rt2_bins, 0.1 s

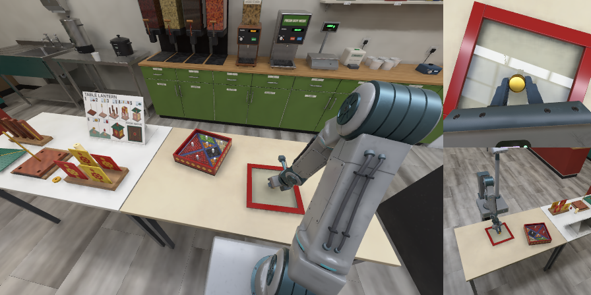R 463 -25 884, 36 16 -92, 40 -91 0, 29. Base. Camera 4 164 1566, 70 12 -71, 17 -99 0

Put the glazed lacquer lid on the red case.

0 128 128 128 128 128 128 211 128 128 128
